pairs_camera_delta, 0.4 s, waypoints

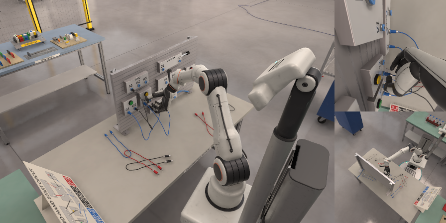R -129 -39 1503, -94 34 7, 28 63 73, 11, tips 24 44 155, 25 90 157, 9 62 105, -14 57 93, -30 56 85. Base. Camera 1093, 1 -78 -63

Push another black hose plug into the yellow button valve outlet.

position x=+43 y=-4 z=-16 rotation rx=+3.0 ry=+0.2 rz=-5.0 grip=-1 thumb thumb_x=+0 thumb_y=+0 thumb_z=+0 index index_x=+0 index_y=+0 index_z=+0 middle middle_x=+0 middle_y=+0 middle_z=+0 ring ring_x=+0 ring_y=+0 ring_z=+0 little little_x=+0 little_y=+0 little_z=-1 | base forward=+0 left=+0 turn_left=+0.0
